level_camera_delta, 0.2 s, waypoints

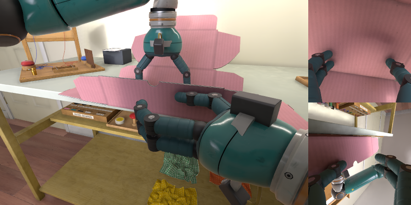R 19 100 203, -58 7 81, -81 8 -58, 55, tips 0 -35 145, 12 38 146, -12 38 146. L 21 135 371, 2 100 5, -98 1 20, 104, tips 0 61 146, 12 -61 146, -12 -60 147. Base. Head 17 25. Camera 935, 0 43 90, 100 0 0

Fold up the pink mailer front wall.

R512495530487494499508t500492501i500500500m500500500 L498510499500500501485t500498501i500504502m500500500 B500500500 E499500
